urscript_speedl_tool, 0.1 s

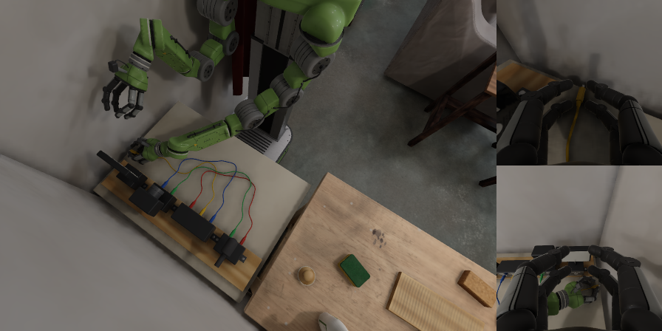R -381 663 426, -49 50 -71, -83 0 56, 27, tips 18 -21 146, 18 21 146, -18 21 147, -18 -21 147. L -451 980 429, -86 49 14, 16 0 99, 19, tips 18 17 146, 18 -17 146, -18 -17 147, -18 17 146. Base. Camera 1007, 4 93 35, 100 -4 0

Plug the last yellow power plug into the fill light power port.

speedl(in_tool([0.000, 0.000, 0.000, 0.00, 0.00, 0.00]), a=5) # right
rq_move(202) # right
set_thumb([0.000, 0.000, 0.000]) # right
set_index([0.000, 0.000, 0.000]) # right
set_middle([0.000, 0.000, 0.000]) # right
set_ring([0.000, 0.000, 0.000]) # right
speedl(in_tool([0.009, 0.002, 0.007, 0.00, 0.00, 0.00]), a=5) # left
rq_move(235) # left
set_thumb([0.000, -0.014, 0.000]) # left
set_index([0.000, 0.011, 0.000]) # left
set_middle([0.000, 0.015, 0.000]) # left
set_ring([0.000, -0.010, 0.000]) # left
set_base([0.000, 0.000, 0.00])
